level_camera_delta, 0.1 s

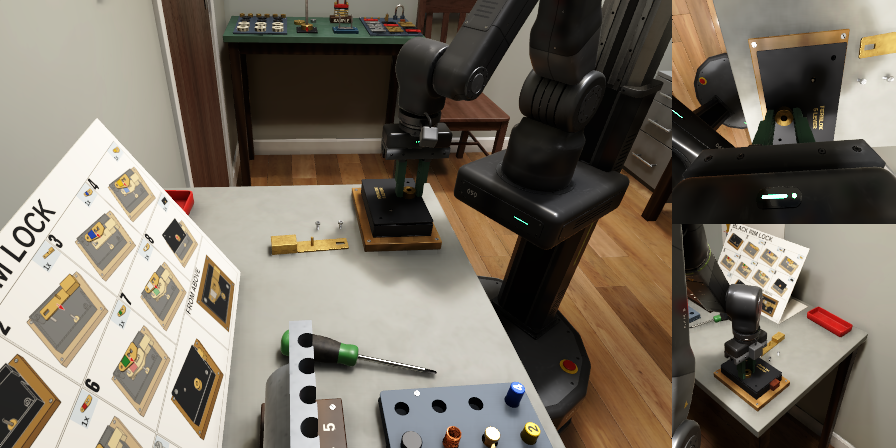R 150 425 713, 1 100 0, -99 1 -10, 26. Base. Camera 489, 2 58 81, 100 -3 0

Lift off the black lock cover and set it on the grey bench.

R492479500500500500474
